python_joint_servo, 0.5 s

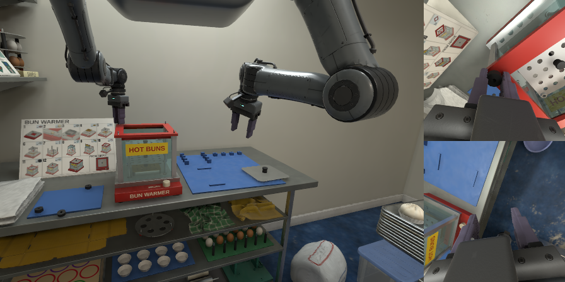R joints -33 17 -17 137 28 -82 41, 295 -226 319, 34 0 -94, -67 -70 -24, 56. L joints 37 5 8 55 -37 -92 -11, 615 295 285, 0 1 -100, -61 -79 0, 24. Torso joints 774. Base. Camera -511 -21 482, 96 -12 -25, -11 -99 5
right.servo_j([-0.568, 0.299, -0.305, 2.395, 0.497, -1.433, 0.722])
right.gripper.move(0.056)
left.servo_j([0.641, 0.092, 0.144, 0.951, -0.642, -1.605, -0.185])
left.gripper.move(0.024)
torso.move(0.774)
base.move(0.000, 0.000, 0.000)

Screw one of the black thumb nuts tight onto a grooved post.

right.servo_j([-0.568, 0.297, -0.304, 2.394, 0.497, -1.432, 0.720])
left.servo_j([0.778, 0.197, 0.009, 0.723, -1.134, -1.425, -0.829])
left.gripper.move(0.018)
